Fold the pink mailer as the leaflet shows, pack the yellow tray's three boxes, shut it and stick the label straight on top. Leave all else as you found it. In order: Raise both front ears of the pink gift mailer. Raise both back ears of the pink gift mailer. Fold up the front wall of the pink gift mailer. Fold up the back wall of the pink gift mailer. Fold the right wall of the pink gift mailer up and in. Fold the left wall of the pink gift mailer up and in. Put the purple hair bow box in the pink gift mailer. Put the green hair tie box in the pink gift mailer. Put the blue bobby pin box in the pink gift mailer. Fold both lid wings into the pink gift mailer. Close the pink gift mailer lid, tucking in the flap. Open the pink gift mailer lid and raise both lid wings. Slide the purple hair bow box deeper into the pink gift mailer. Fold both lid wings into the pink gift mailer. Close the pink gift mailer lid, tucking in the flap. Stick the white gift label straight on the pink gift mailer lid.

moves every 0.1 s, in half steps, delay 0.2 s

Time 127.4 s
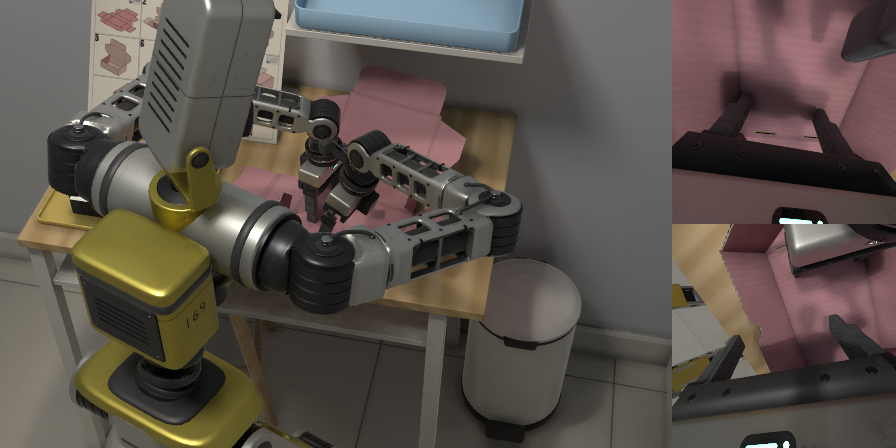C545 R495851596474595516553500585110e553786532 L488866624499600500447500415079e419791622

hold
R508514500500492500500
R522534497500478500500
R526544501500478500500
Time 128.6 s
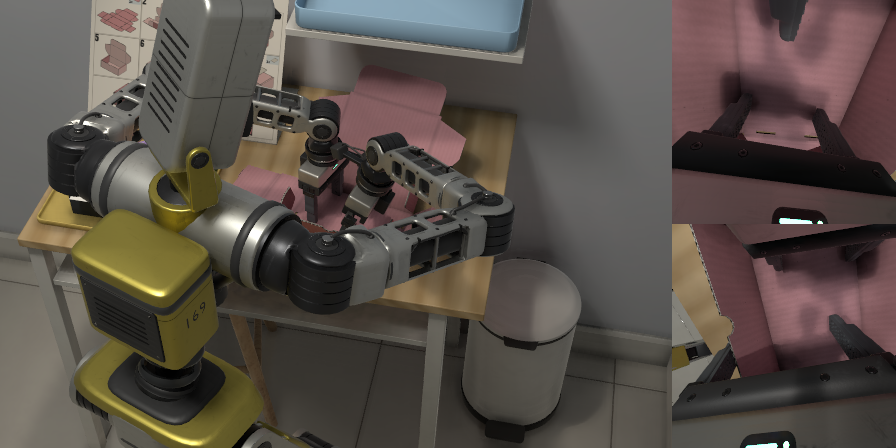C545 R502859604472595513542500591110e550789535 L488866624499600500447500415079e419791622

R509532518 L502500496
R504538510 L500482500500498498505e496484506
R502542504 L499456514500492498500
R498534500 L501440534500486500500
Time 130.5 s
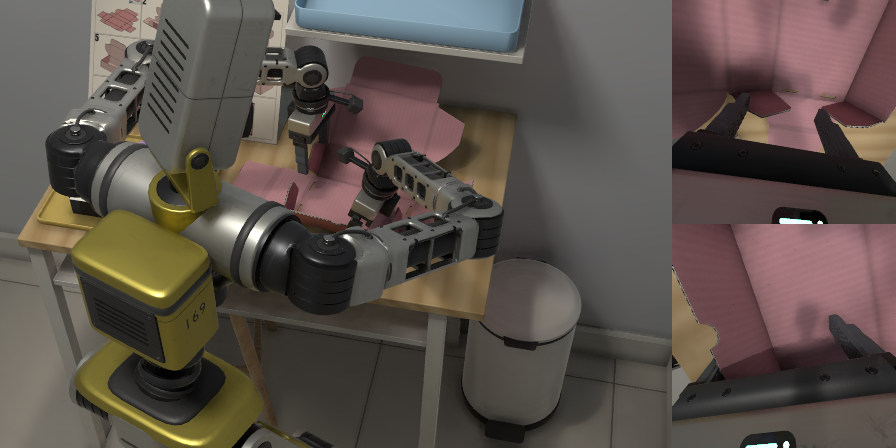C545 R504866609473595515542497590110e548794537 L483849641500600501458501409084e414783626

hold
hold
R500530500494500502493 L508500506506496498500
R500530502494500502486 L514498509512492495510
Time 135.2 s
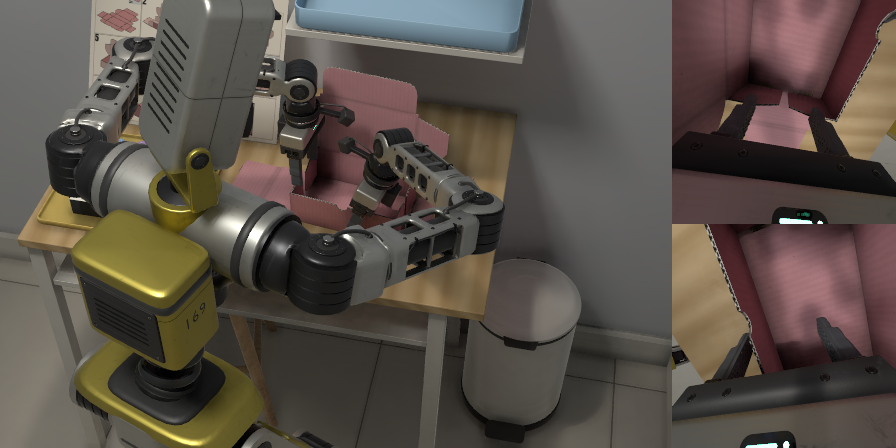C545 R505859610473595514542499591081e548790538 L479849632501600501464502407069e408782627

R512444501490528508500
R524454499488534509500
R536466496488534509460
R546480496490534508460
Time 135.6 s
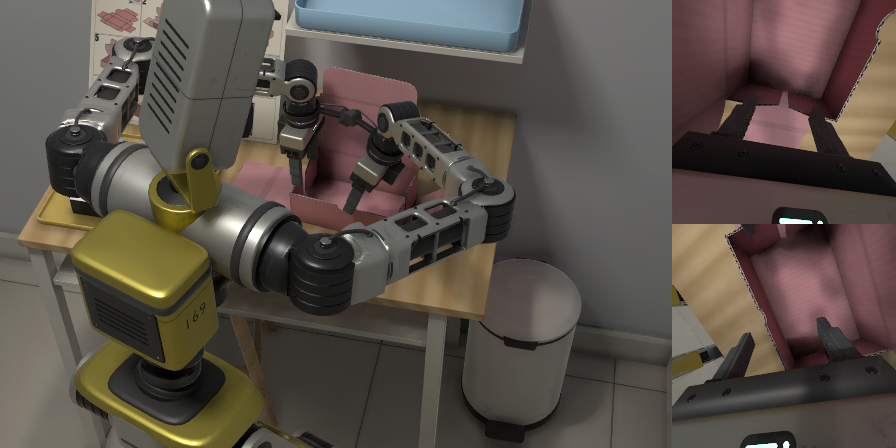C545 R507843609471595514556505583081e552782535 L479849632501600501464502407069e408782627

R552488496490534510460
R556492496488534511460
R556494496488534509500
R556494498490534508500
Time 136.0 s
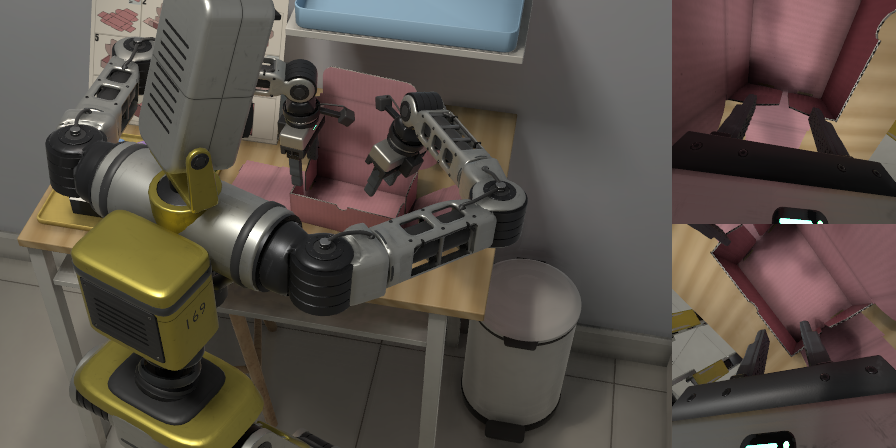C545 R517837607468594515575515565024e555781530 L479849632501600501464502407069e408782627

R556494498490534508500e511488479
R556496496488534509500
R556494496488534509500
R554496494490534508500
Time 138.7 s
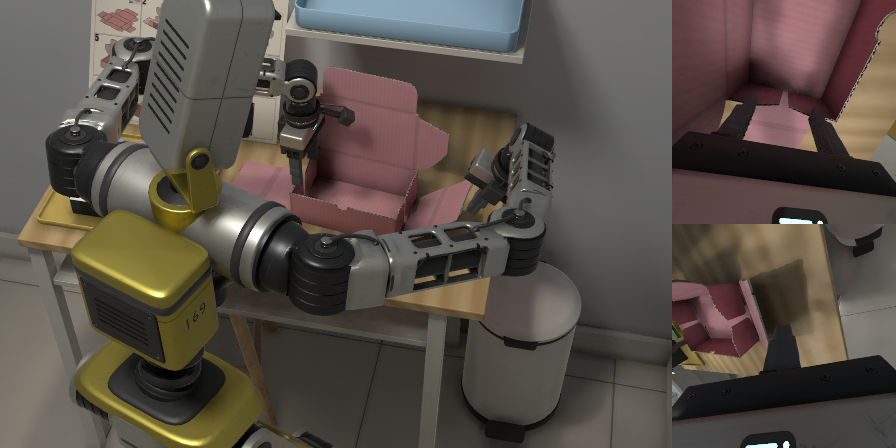C545 R557846601464590523585542469000e560784520 L479849632501600502464502407069e408782627

R483504515509504512500
R465504526519506521514
R461492530525510525510
R463478532527512521533
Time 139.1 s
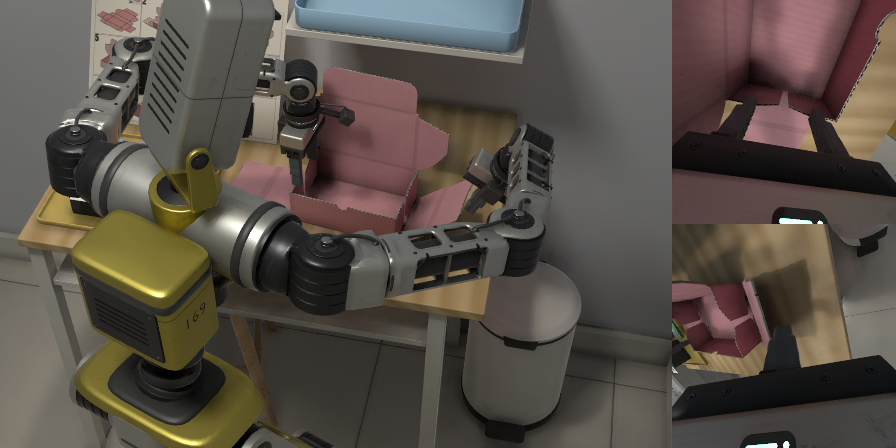C545 R555846602461588526583546469000e560785520 L479849632501600501464502407069e408782627

R465480534524514511500
R462492536522516501540
R458506538520518495529
R454516540520518493500
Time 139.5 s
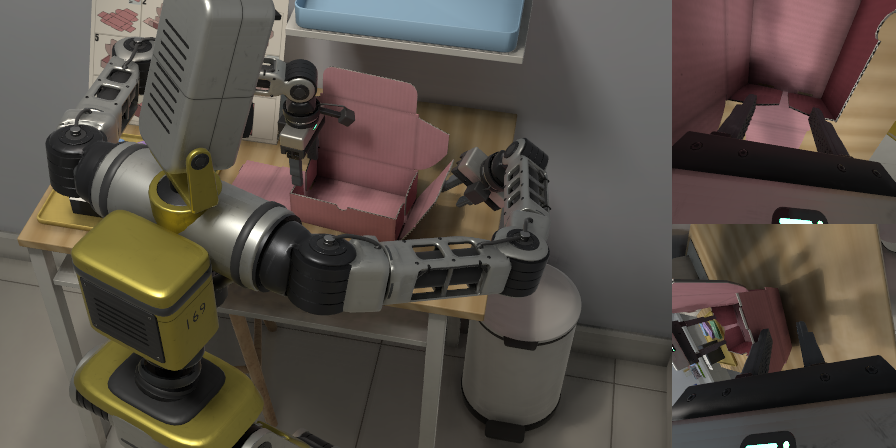C545 R545843609453574547573563473050e561790513 L479849632501600502464502407069e408782627

R450524544515516487500e496500510
R450524544511514483500e495488528
R462524538505508482500e494484538
R475528527495502478495
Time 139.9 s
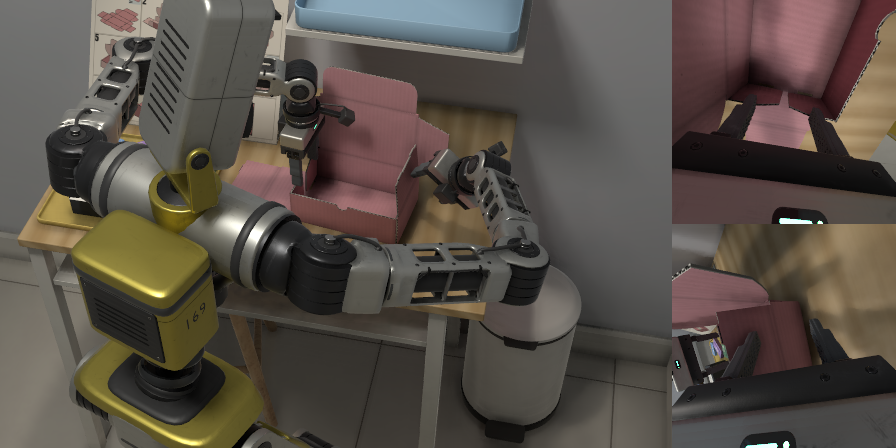C545 R535846617465570562574561472064e560790515 L479849632501600502464502407069e408782627

R479526519489500472500
R479522515487500467494
R484518511484500465500
R492518506484500465496
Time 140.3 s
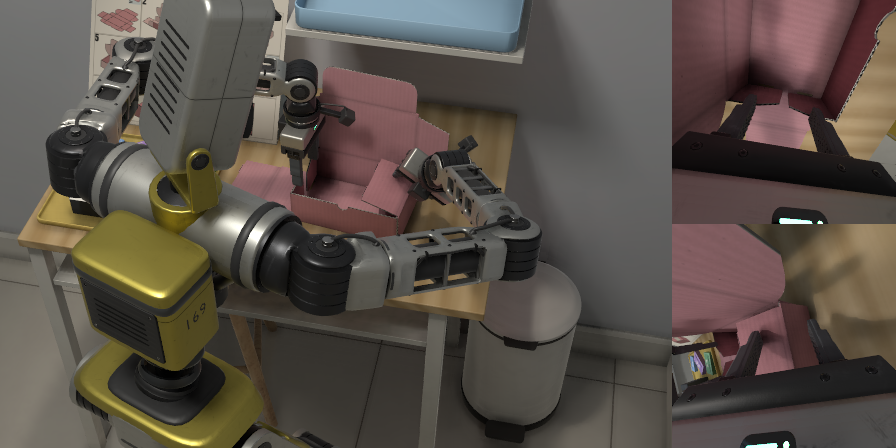C545 R528850622479576561583547470054e558786524 L479849632501600501464502407069e408782627

R500522502484502465500
R504528502484502465495
R506538500484500465500
R508544500485500467493
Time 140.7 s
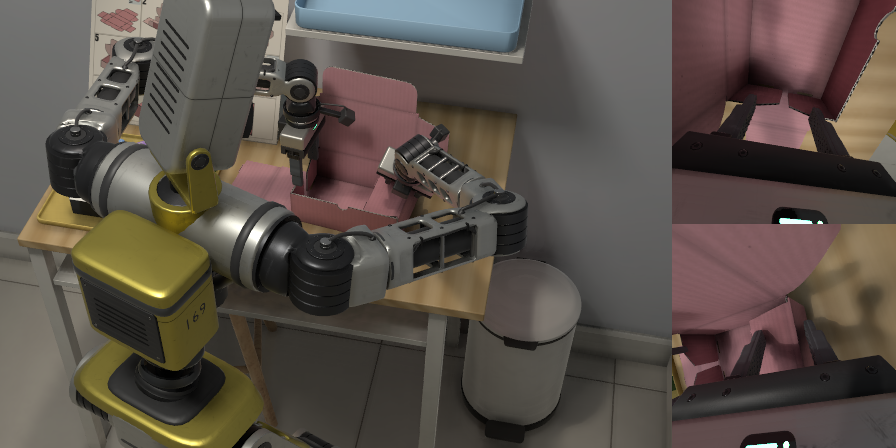C545 R527853623501585553592520466046e553783533 L479849632501600501464502407068e408782627

R510544500491500480500e479510527
R512540497e490510510
R518524495
R520506495
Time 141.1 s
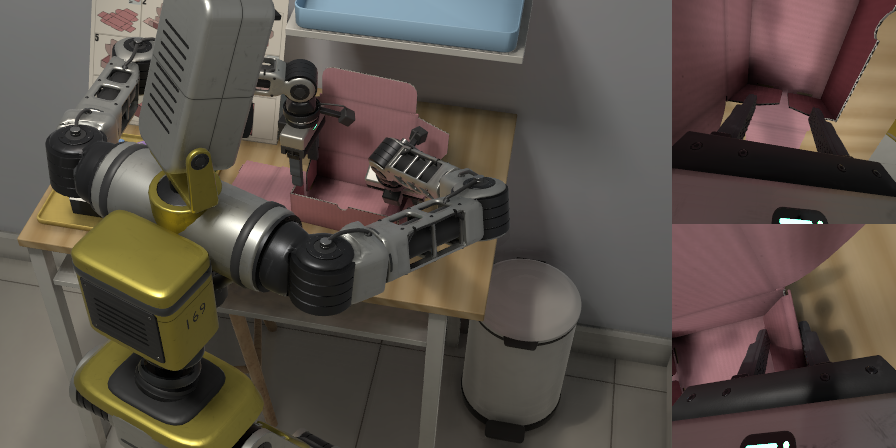C545 R528861623517586547594500465039e549785538 L479849632501600501464501407068e408782627

R516500497
R512500499498502498500
hold
R510500500498502498460
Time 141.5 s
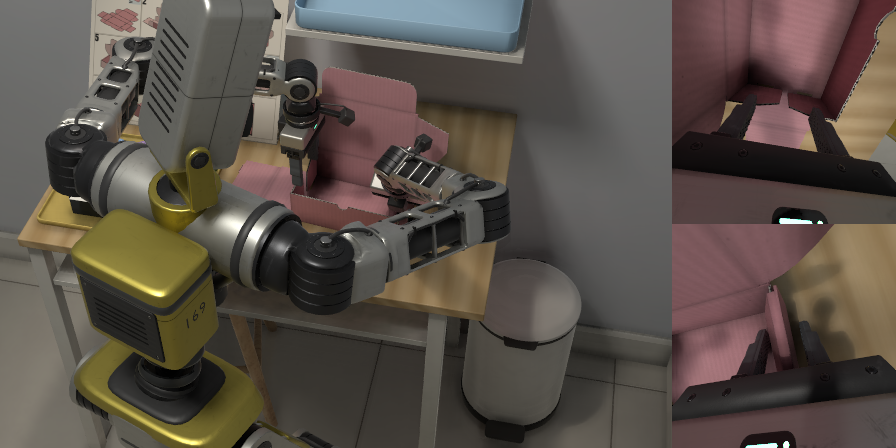C545 R530862622516586547594501466040e550785537 L479849632501600501464501407068e408782627

hold
hold
hold
hold
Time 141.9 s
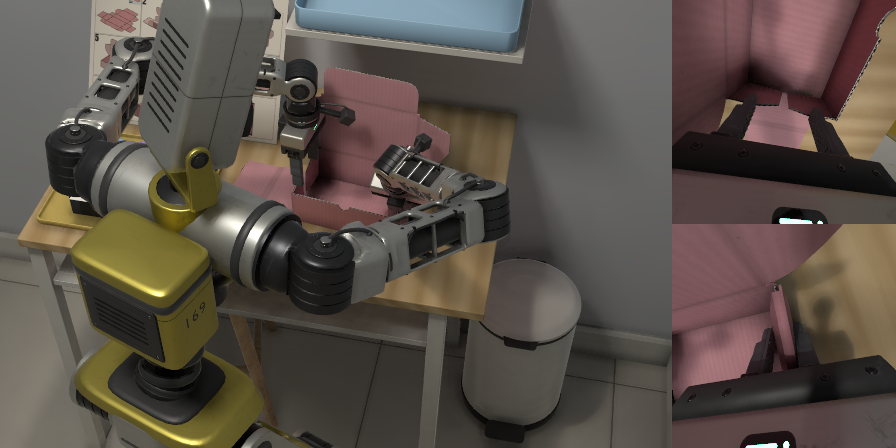C545 R531862621517587547594500465009e550785537 L479849632501600501464502407069e408782627

hold
R500504506500500500497 L494516500
L494500500
L496486498
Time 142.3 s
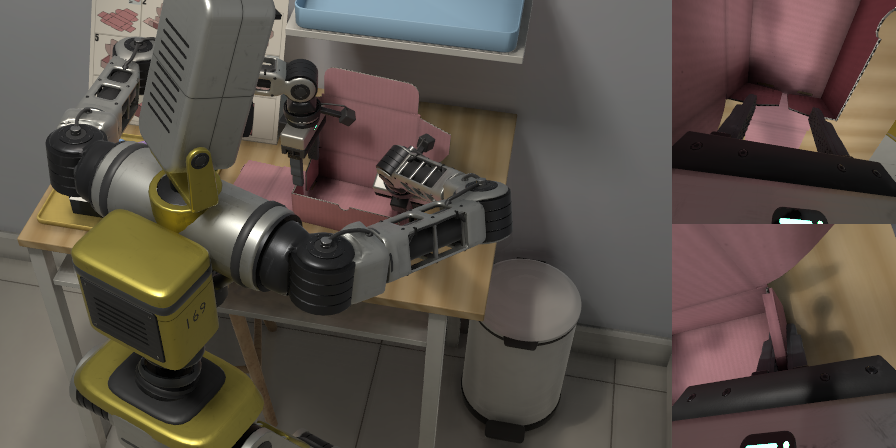C545 R531862621518587547594500465009e550785537 L479849632501600501464501407069e408782627

R500504500500502500508 L496474498500498500500
R500504496500504500500 L486476501500484500500
R499504488500506500500 L470488503500470500497
R501504478500508500500 L464498506500464500500
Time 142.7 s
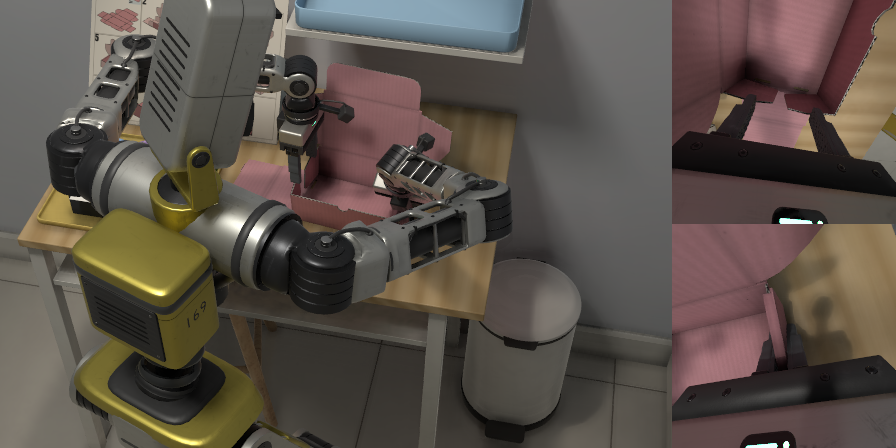C545 R531862621518587547594500465009e550785537 L478846631500600500466500406070e406780627

R501504470500510500500 L464502508500464500497
R502504464500514500500 L466506509500464500500e466498501
R500504460500514500500 L467510513500464500497e470498501
R500504460500514502500 L469514517500462500500e476500501
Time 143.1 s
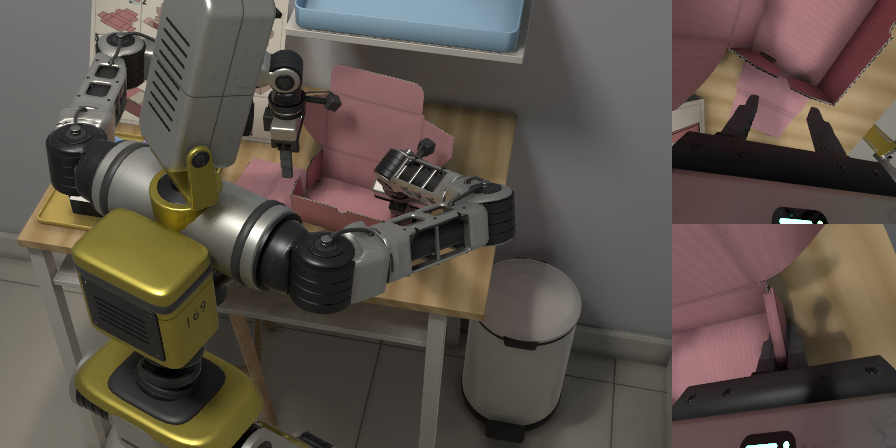C545 R531862616521586546591499459009e553785533 L470845632500600500492500400064e398780628

R501504466500512502500 L471516519498462500497
R501504474498510500500 L473516519498464500500
R499506482498506500500 L473518519500464500497
R500512490 L473516521500464500500
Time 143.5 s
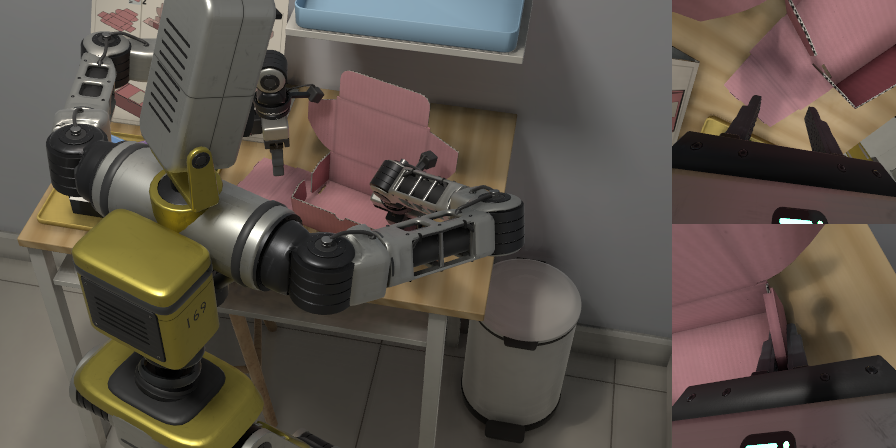C545 R532862609525586544587500450009e555786530 L464848636500600500521500402058e392781628

R500520496 L473516521500464500497
R500528496 L473518521500464500500
R500530498 L475518519500464500497
R500536498 L475518521500464502500
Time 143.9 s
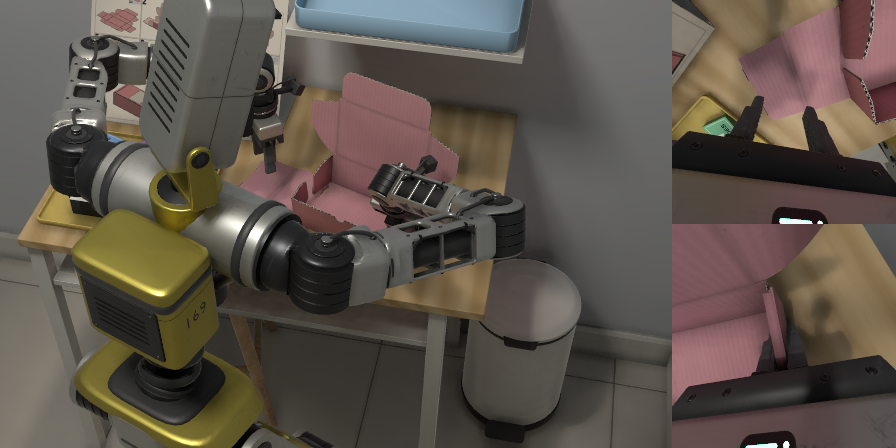C545 R532863607526587543586499449009e555787529 L457851640500600500546500411052e387782627

R500540498 L475518521500464502497
R500540498 L475518521500464500500
L475518521500462500497
L475518521500462500500
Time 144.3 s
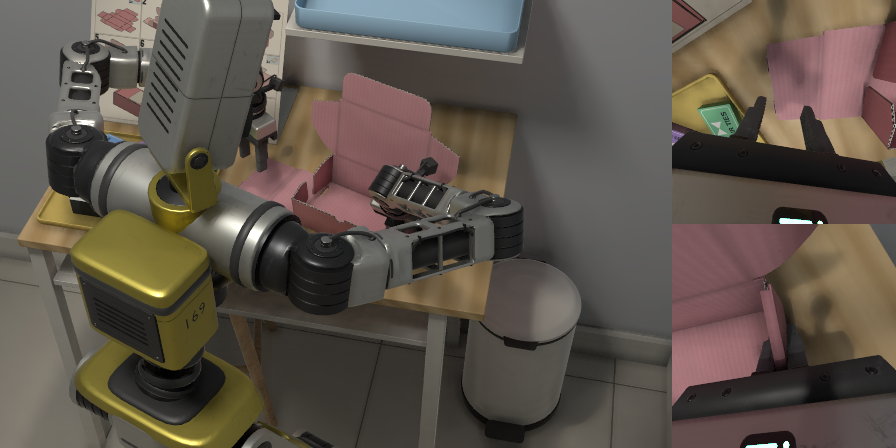C545 R532864607526587542586500448009e554787530 L452854644500600500566500425046e385784626

L477518521498466500497e484498497
L487512515498480500500
L496504508500494500497
hold
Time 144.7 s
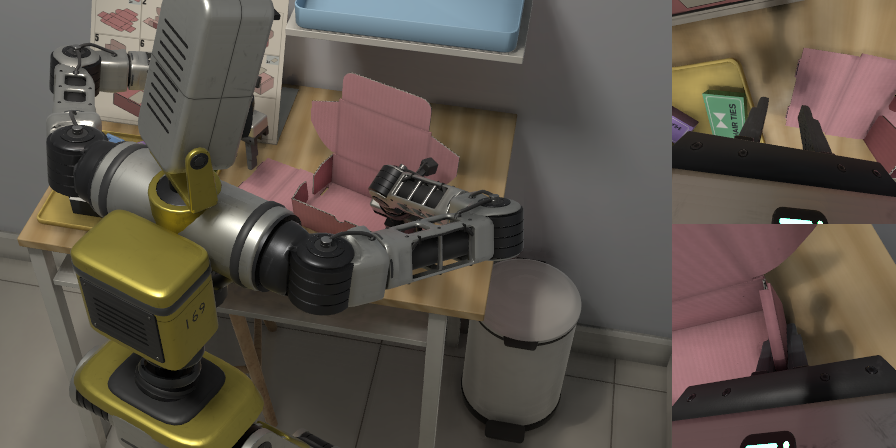C545 R532864607525587541586499448009e554787530 L446858648500600500585500448040e380784625

L502502502500500502497
hold
L502502502500500500497
hold
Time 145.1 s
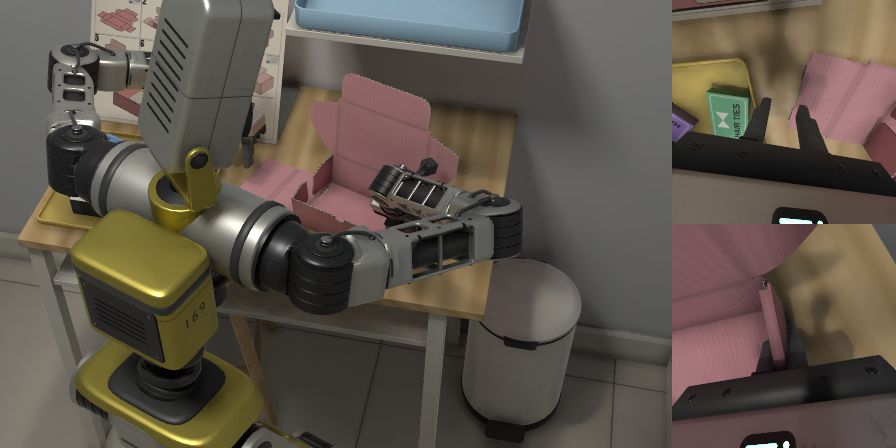C545 R532864607525588541586499448009e554787530 L446858648500600500586500449034e380784626

L502502502500500500497
hold
L502502502498500500497
hold
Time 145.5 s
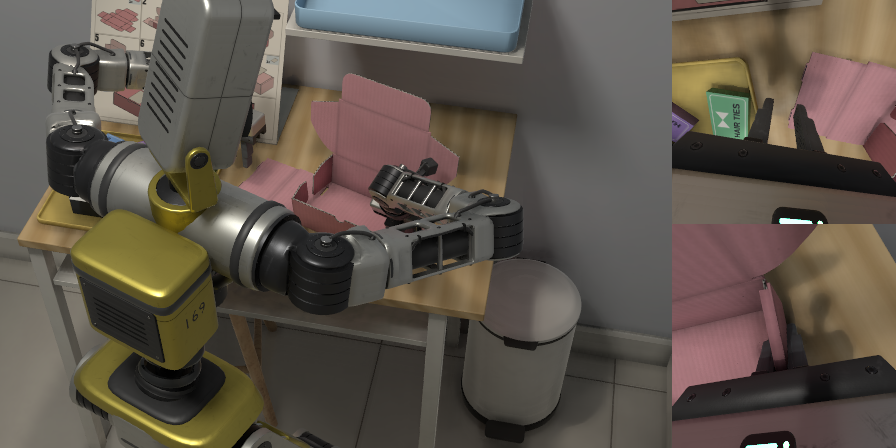C545 R532864607525588541586499448009e554787530 L446858648500600501586500449028e380784625

L502502502500500502497
R502534500504500498500
L502502502500502500497
hold
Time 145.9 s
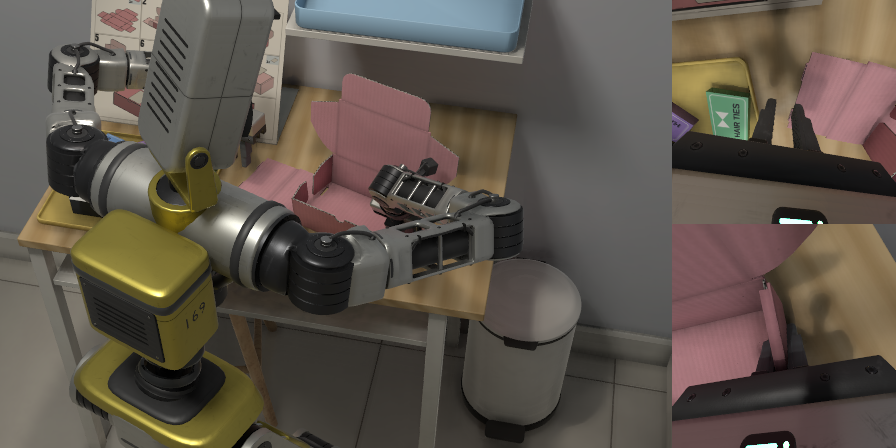C545 R532864607525588541586500448009e554787530 L446858648500600500586500449022e380784625

L502504502498500500497
hold
L502502502500500500497
hold
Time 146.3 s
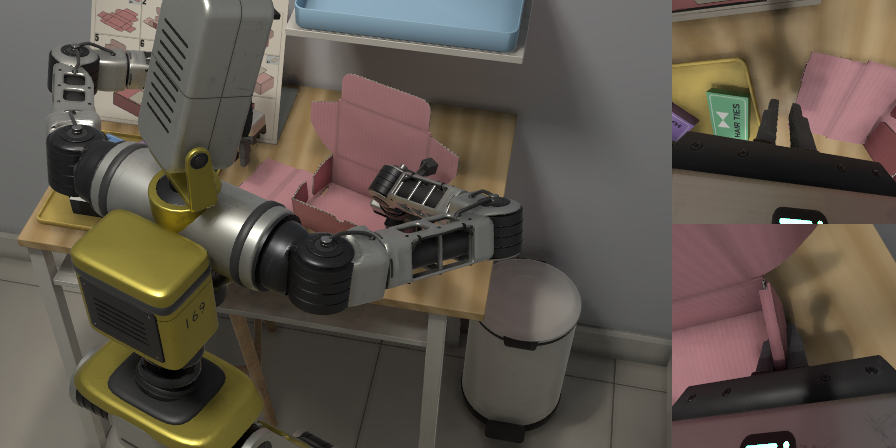C545 R532864607525588541586500448009e554787530 L446858648500600500586500448016e380784625

L502502502500500500497
hold
L502502502500500502497
hold
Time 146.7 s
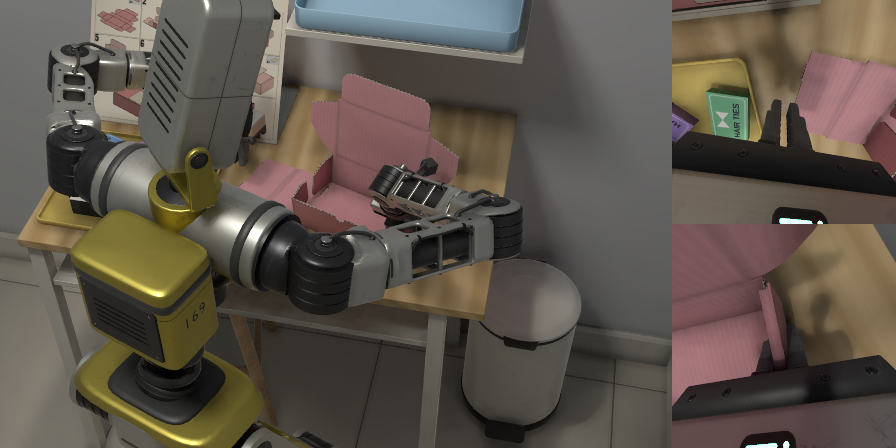C545 R532864607525588541586500448009e554787530 L446858648500600500586500448009e380784625

R502534500504500498490 L502506504498500500495
L504522506
L506542508
L508546508500502500500
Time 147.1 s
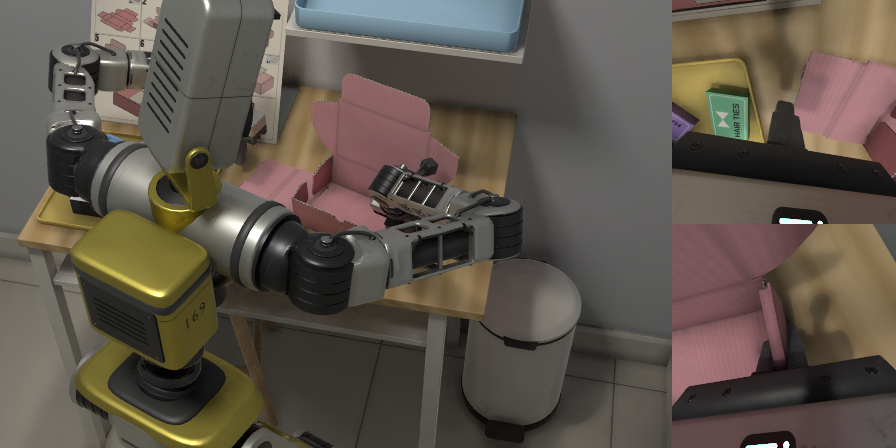C545 R532864607525588541586500448009e554787530 L446858648500600500586500448000e380784625

L508538506
L514522497
L522510491
L522498489491502488500
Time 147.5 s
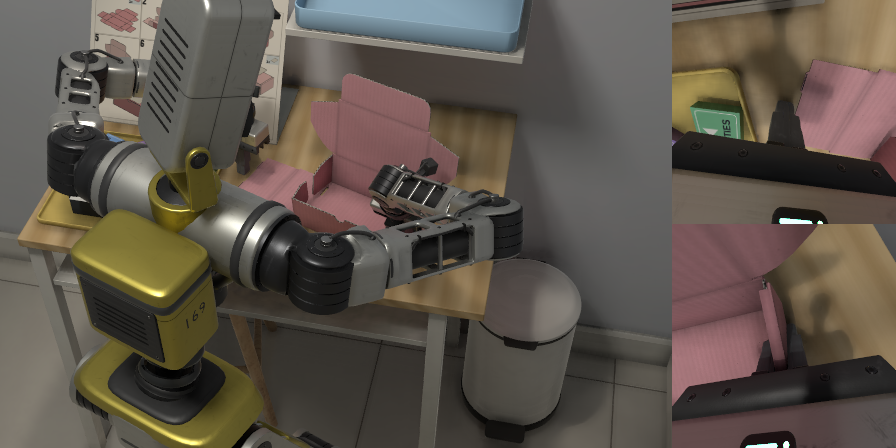C545 R532864607525588541586500448009e554787530 L447867649500600500585500448000e384789625

L512488495483500477500
R500534500 L514480493479500469500
L518476491479500467500
L522476489478502465500
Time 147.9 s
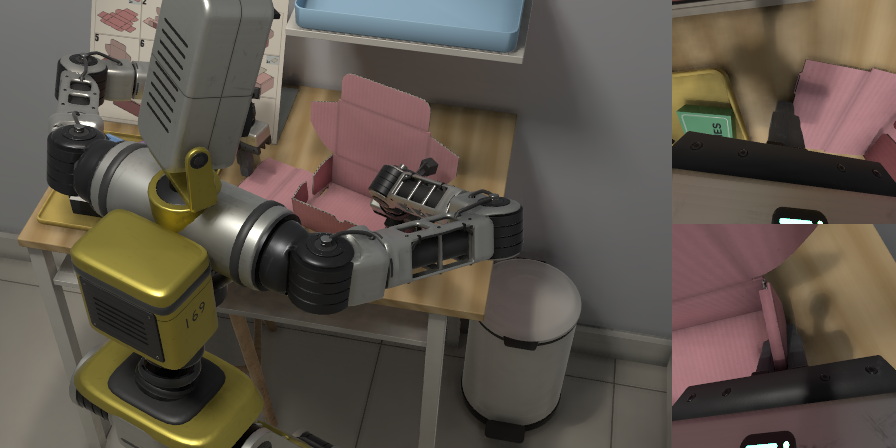C545 R532864607525588541586499448009e554787530 L449865648511599493585487448000e379789624

L523476487478502465500
L527478485479502467500
L531480483479502467500
L537490476479500467500e494516494
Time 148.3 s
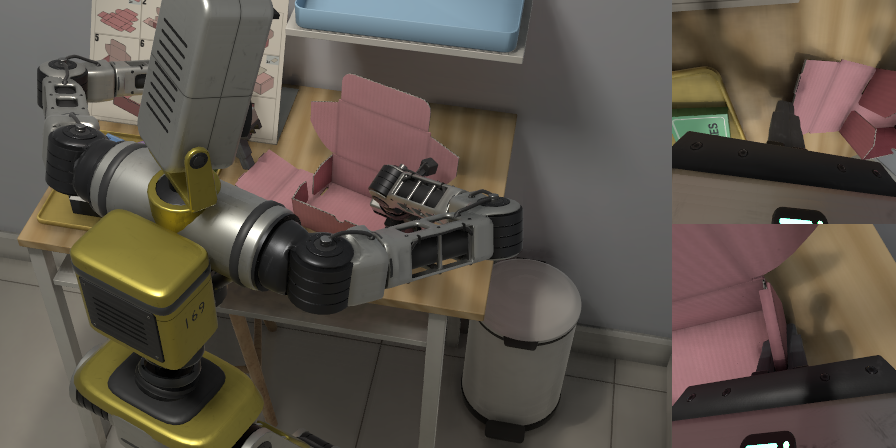C545 R532864607525588541586499448009e554787530 L451859647534592479578460452000e373791622

L541498476481498469520
L539484484495492474500
L541466486513482479538
L557460484523478483500
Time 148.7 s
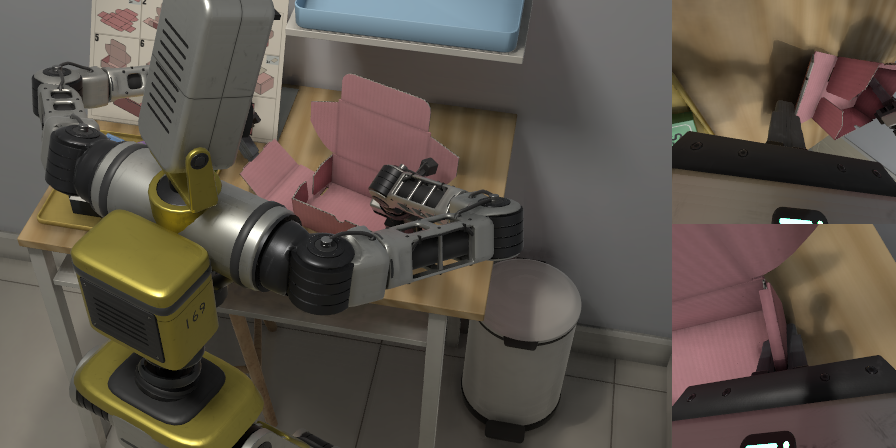C545 R532864607525588541586499448009e554787530 L458857643554578469567438459019e371794620

L565470481523476485515
L573484481521476485500
L579496477521478485500
L577508477524482491500
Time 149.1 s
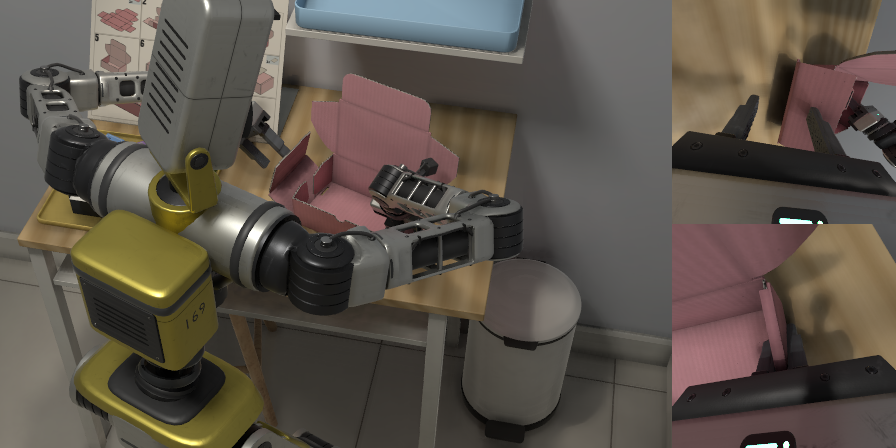C545 R532864607525588541585499448009e554787530 L467850640565575488566436460064e367792619

L569514483524482497500
L554510494522486503500
L536502500517492511495e544510508
L526502499515498521500e551494514
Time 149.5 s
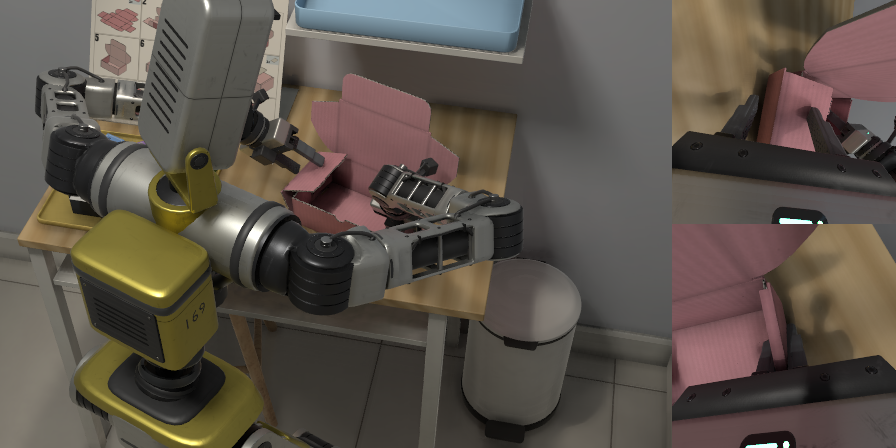C545 R532864607525588541585499448009e554787530 L483850634571570510567439458064e375795621

Re494514504 L524508493517500529493
L520514493519500533500
L512516497519500533495
L506520502519500531500
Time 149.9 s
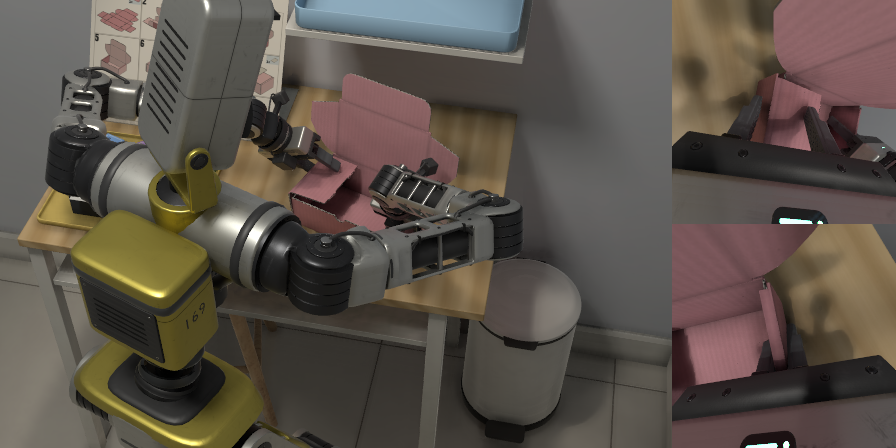C545 R532864607525588541585499448009e554786530 L490850633558578523577458452056e389795624

L502526504519500531495
L500534504519500533500
L498544504519500533493
L496546504513500523500
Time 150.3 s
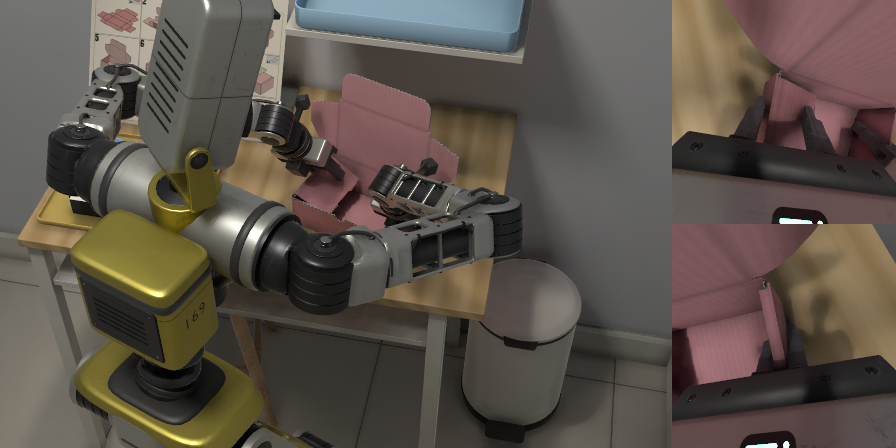C545 R532864607525588541585499448009e554786530 L491853633541585534583481448046e398795625

L496546504
L490532508
L483512513
L486502511
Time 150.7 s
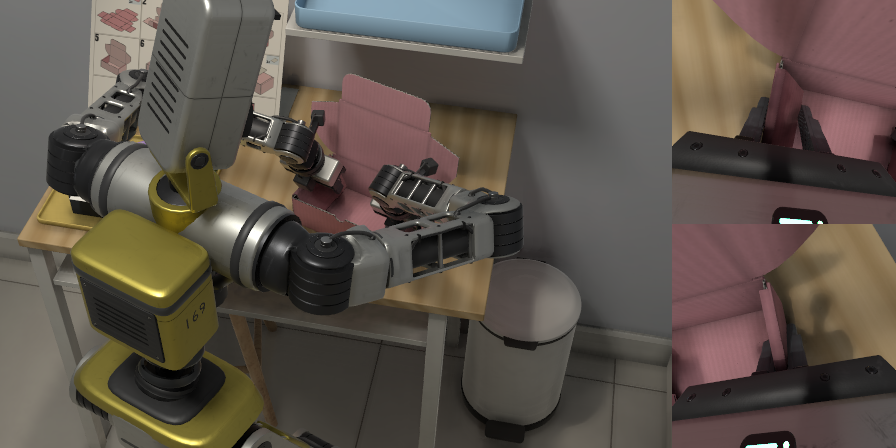C545 R532864607525588541585499448009e554786530 L490861633526587543585500447039e407797623

hold
hold
L502500504500498500461
Le502494502
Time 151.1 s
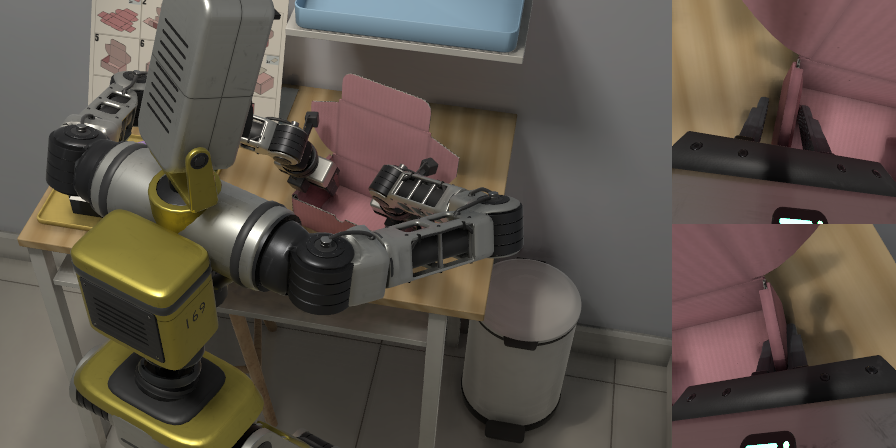C545 R532864607525588541586499448009e554786530 L487862634527587542585500447039e404798623

L500502504
hold
L506504500500502500500
hold
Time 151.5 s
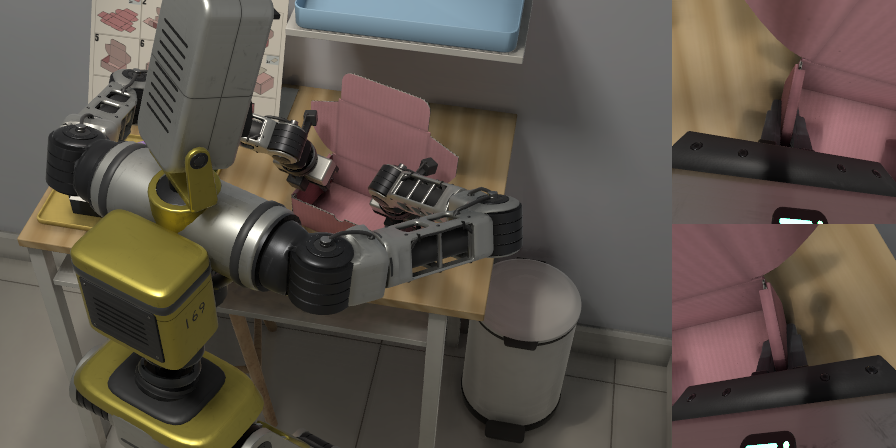C545 R532864607525588541585500448009e554786530 L487862635526587543585500448009e404797624

hold
R502534498504500498508 L504512500500500500508
R502534500 L504520500
L504528500
R502534502 L504534498
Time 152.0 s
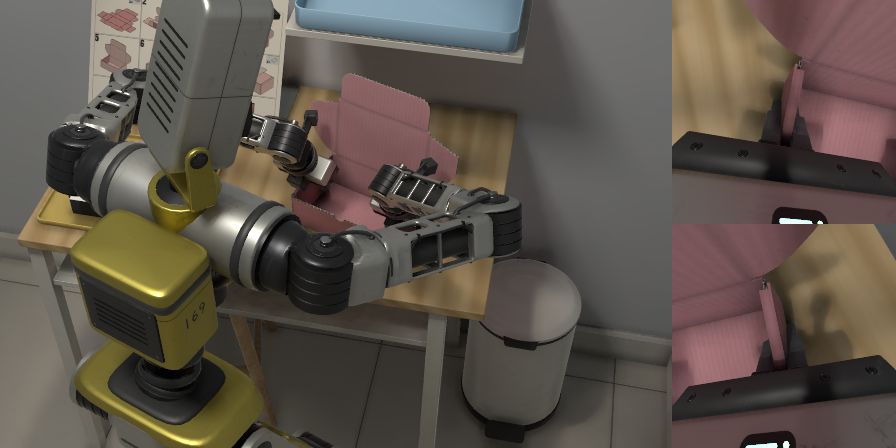C545 R532864607525588541585500448009e554786531 L487862635526586543585500448009e404797624

R502534502504502498500 L504536498
L502540498498500500508
R502534504 L502538498
hold
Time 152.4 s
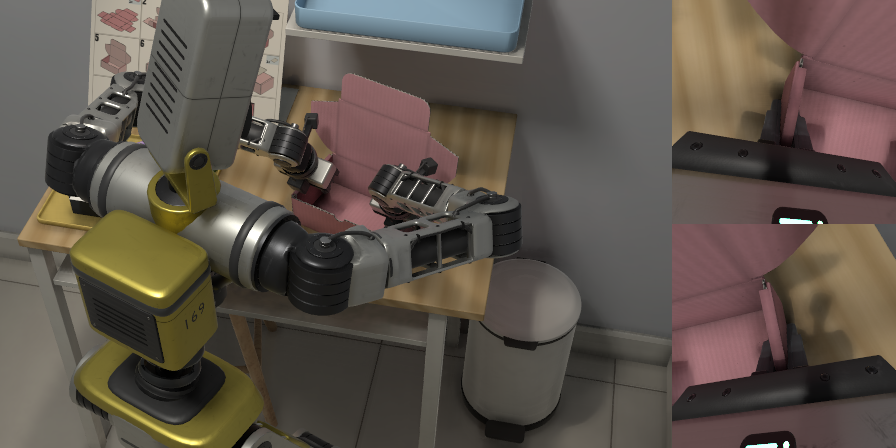C545 R532865607525588541585500448009e554787531 L487864635526587543585501448010e405798623

L504536500
hold
hold
hold
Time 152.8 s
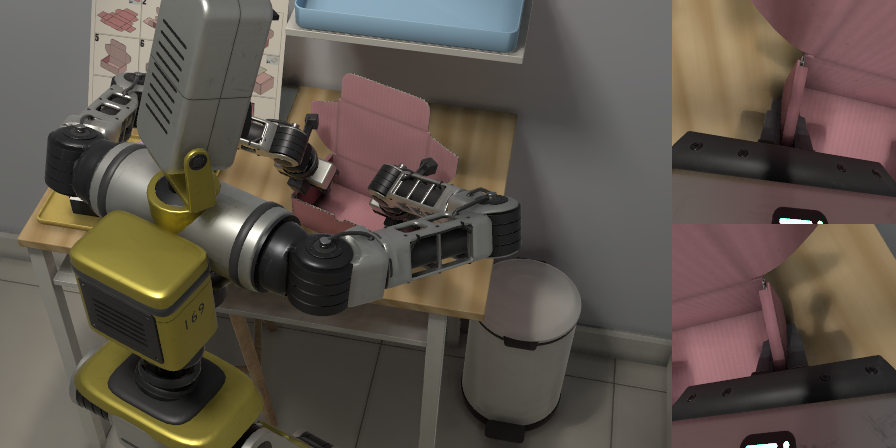C545 R531865607525588541585500448009e554787531 L487864635525587542585500448010e405798623

hold
hold
hold
R502534504504502498527 L504534500502502498526
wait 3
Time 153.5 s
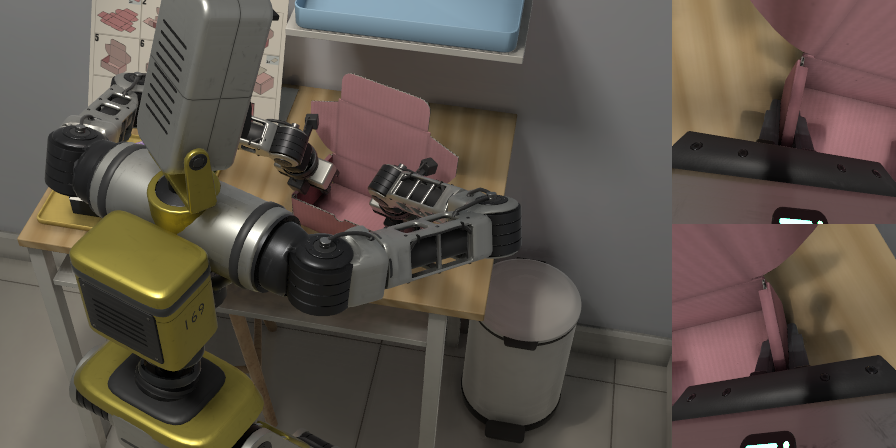C545 R531864607525588541585500448037e554787531 L487864635526587542585500447036e404798623

R504534502504500494500 L502534502506500502500
R510534502503500482500 L498534508516500505500
R516532501503500472500 L497532512526500509500
R514534501503500476500 L496534510522500507500
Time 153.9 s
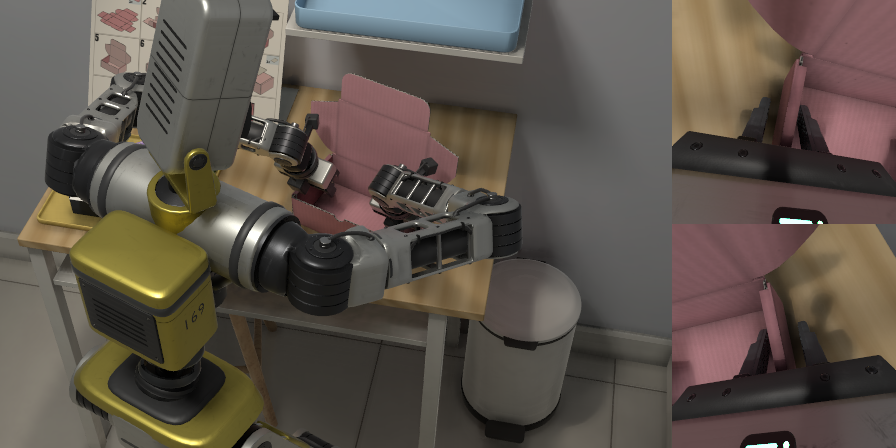C545 R532864608528587541585497448036e554787531 L487864635525586544585502447036e405798623

R508536502 L500536506
hold
hold
hold
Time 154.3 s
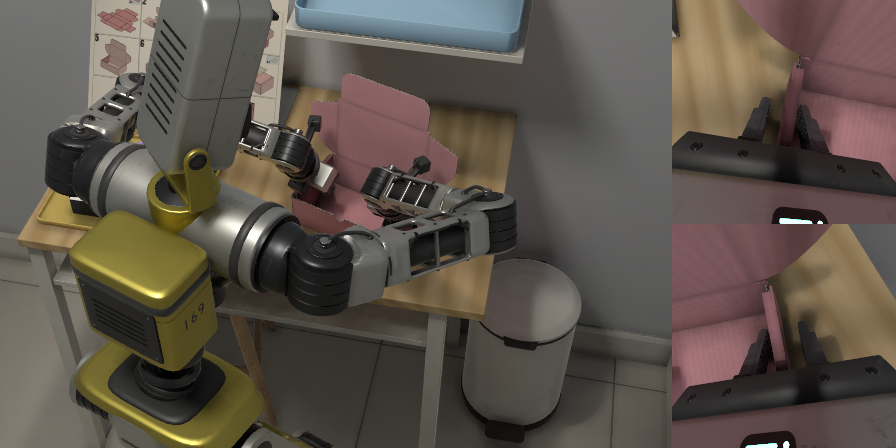C545 R533864608535584541585490448036e553787533 L487864636523584549584509447036e407798623

hold
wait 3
R504534502 L500532504
R504510502 L500510504e506498500
R504482500 L500480502
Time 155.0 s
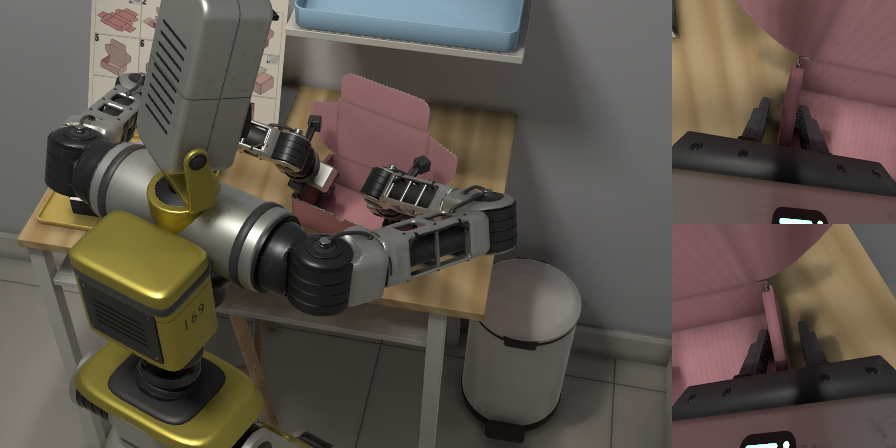C545 R533864608534584541585491448036e553787533 L487864636523584549584508446036e406798623

R498452494506502494500 L496450494508498500500
R489428488506500496500e513462487 L489426482506498498500
R487426483504494498500e515454483 L475418477498490498500
R489432482502486500509 L459420486490482498540
